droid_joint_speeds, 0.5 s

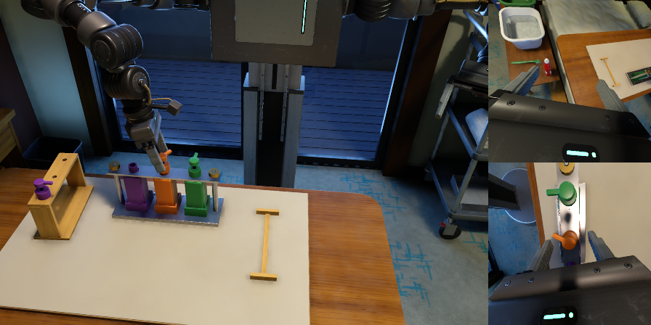R joints 106 43 -116 113 -59 12 -120, 480 -240 186, -4 24 -97, 98 18 1, 68. L joints 59 93 -45 129 -50 -1 -75, 481 430 345, 69 -34 -64, -42 -91 3, 110. Torso joints 782. Base. Camera 1289 56 820, -79 -9 -61, -12 99 1

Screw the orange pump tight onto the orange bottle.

[0.12, -0.32, -0.18, 0.09, -0.12, -0.19, -1.18, 0.75, 0.00, -0.01, 0.00, -0.01, 0.00, 0.00, -0.01, 0.00, 0.001, 0.000, 0.000, 0.000]
